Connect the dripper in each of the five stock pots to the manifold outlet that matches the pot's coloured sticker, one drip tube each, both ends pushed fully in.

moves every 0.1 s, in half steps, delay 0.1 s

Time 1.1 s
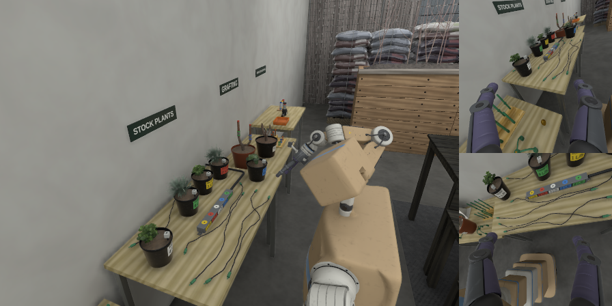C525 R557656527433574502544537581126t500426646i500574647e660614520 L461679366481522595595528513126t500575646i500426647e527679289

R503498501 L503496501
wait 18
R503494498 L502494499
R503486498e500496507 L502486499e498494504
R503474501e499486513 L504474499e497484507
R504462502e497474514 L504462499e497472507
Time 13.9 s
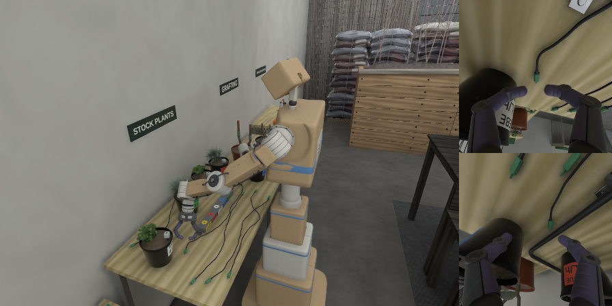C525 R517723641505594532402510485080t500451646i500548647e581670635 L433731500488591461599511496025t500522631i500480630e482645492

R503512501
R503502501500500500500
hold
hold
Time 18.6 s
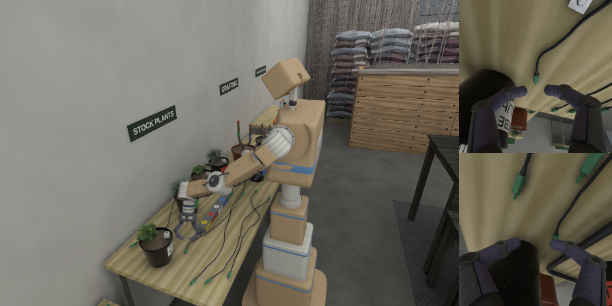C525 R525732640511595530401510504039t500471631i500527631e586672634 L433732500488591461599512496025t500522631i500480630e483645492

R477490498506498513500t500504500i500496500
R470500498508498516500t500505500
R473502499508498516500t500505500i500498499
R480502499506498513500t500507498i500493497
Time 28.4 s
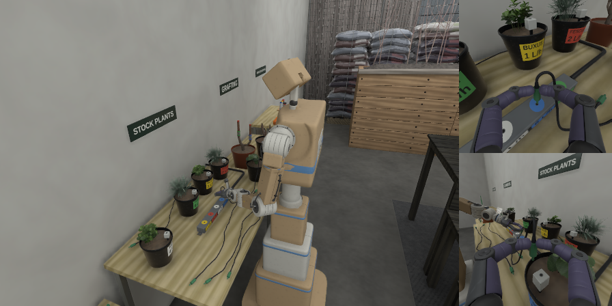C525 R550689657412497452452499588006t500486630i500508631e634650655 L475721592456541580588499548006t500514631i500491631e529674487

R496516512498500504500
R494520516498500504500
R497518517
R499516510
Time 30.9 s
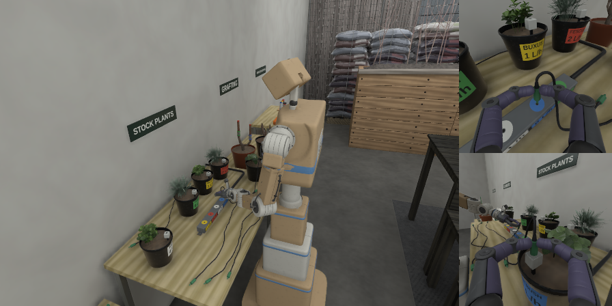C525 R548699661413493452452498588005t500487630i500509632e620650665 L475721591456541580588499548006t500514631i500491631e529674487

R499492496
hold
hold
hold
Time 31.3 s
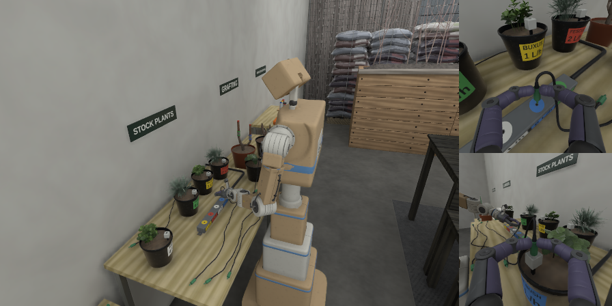C525 R548699662412494452452499588005t500487630i500509632e621650664 L475721592456541580588500548006t500514631i500491631e529674487

hold
hold
R501494497
R501494497
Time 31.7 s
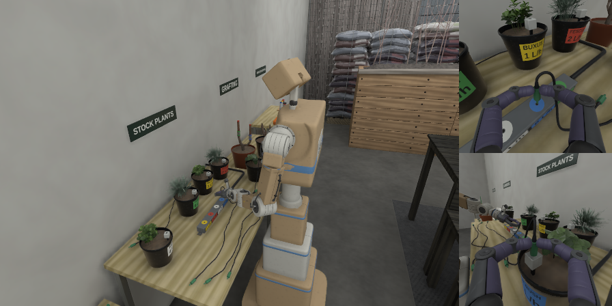C525 R548699661412494452452499588005t500487630i500509632e621650664 L475721592456541580588500548006t500514631i500491631e529674487

R501498497
R503504498
R503508498
Rt500512492i500479484
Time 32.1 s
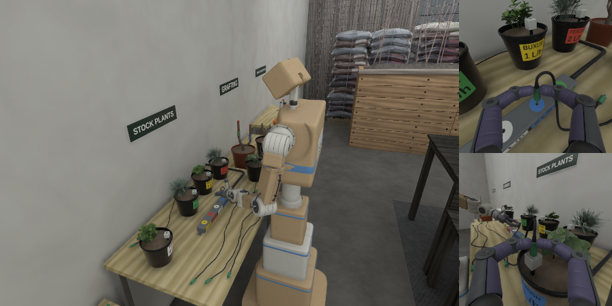C525 R548699661412493452452499588005t500487630i500508632e620650665 L475721591456541580588499548006t500514631i500491631e529674487

R502502496t500514490i500477482
R502498496
R502496496
hold
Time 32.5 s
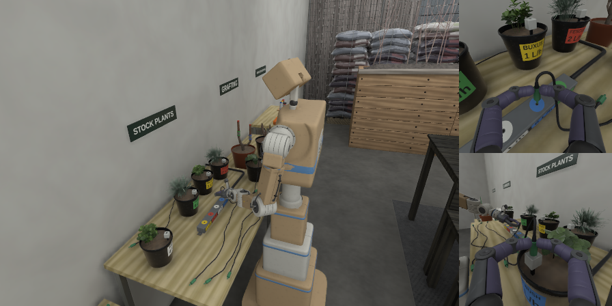C525 R548699661412494452452499588005t500487630i500508632e621650664 L475721592456541580588500548006t500514631i500491631e529674487

Rt500512491i500479484
Rt500508494i500485489
Rt500506496i500489492
hold
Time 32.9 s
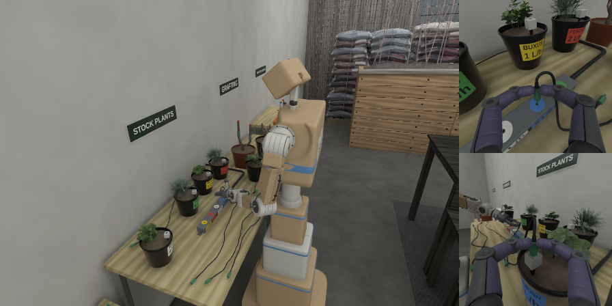C525 R548699661412494452452499588006t500486630i500509631e621650664 L475721592456541580588499548006t500514631i500491631e529674487

Rt500504497i500492495
Rt500501499i500497499
Rt500499500i500501500
Rt500497500i500503500
R501496497t500495500i500506500
Rt500490500i500514499
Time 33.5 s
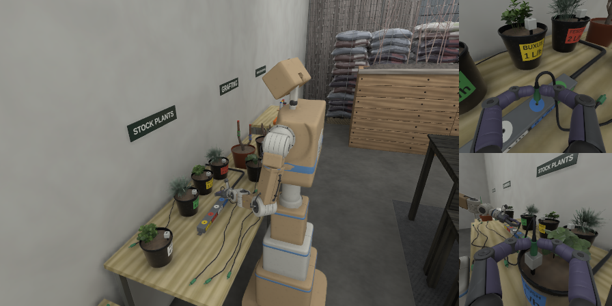C525 R548699661412494452452499588009t500485630i500510632e621650664 L475721592456541580588500548006t500514631i500491631e529674487

Rt500495500i500511499
Ri500506499
Rt500501500
hold
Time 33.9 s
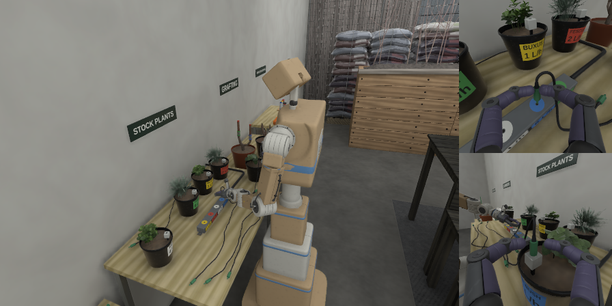C525 R548699661412494452452499588027t500478630i500521631e621650664 L475721592456541580588500548006t500514631i500491631e529674487

Ri500499500
R506496498
R515496505
R534494516
R551490526
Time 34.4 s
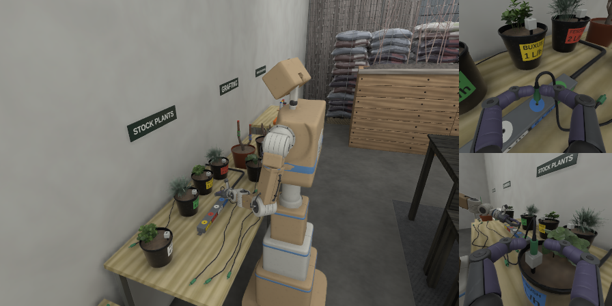C525 R550699663412494452452499588026t500478630i500521631e621648666 L475721592456541580588499548006t500514631i500491631e529674487

R560490530
R558492529
R538492518
R519494507
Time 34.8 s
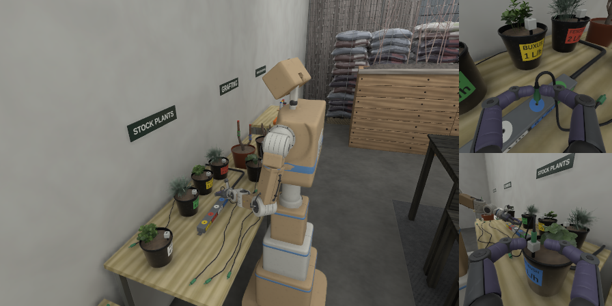C525 R562698669412494452452499588026t500478630i500521631e622644669 L475721592456541580588500548006t500514631i500491631e529674487

R509496499 L501498497
hold
hold
hold
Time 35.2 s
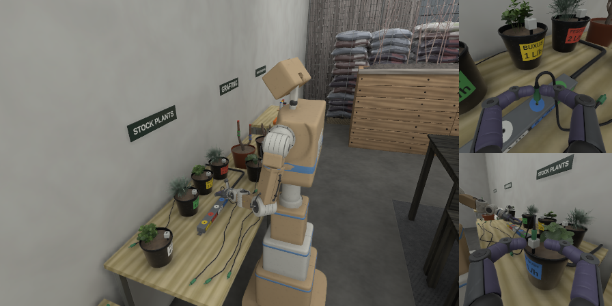C525 R564698670412494452452499588026t500478630i500521631e622644669 L475721592456541580588500548006t500514631i500491631e529674487

hold
L498498494 B499499500
L496498493 B499497500
L493496490 B498495500
L492496491 B497494500
L490498488 B496493500
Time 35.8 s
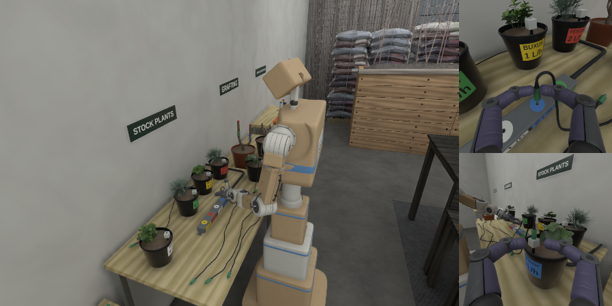C525 R565698671412494452452499588026t500478630i500521631e624644670 L474721591456541580588500548006t500514631i500491631e530674488

L487498484 B496491499
R499496496 L482498480 B495490499
L481496482 B495489500
L481496482 B494488500
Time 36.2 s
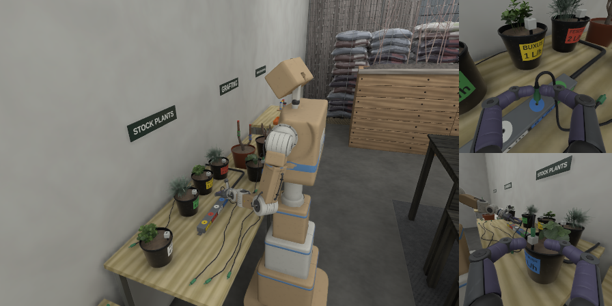C525 R568698673412494452452499588026t500478630i500521631e627644673 L475721592456541580588500548006t500514631i500491631e531674489

L478498478 B494487500
L480498477 B493487499
L476498475 B493486499
L475496476 B493485499
